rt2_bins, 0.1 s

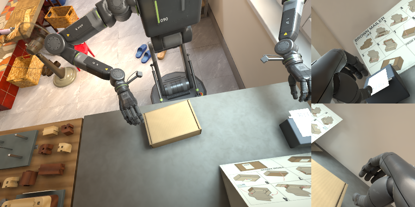R 466 -268 142, 65 14 -75, 73 16 67, 35, tips 15 22 124, 21 72 125, 4 72 125, -13 72 121, -28 74 109. L 556 394 126, 71 -8 -70, -70 9 -71, 21, tips 16 -30 124, 21 -65 125, 4 -67 125, -12 -67 122, -27 -69 109. Base. Camera 784 -145 802, -49 -5 -87, 21 96 -17

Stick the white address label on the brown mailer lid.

0 128 128 128 128 128 128 160 128 128 128 128 128 128 128 128 128 128 128 128 128 128 128 132 129 118 127 121 128 189 128 128 128 128 128 128 128 128 128 128 128 128 128 128 128 128 128 128
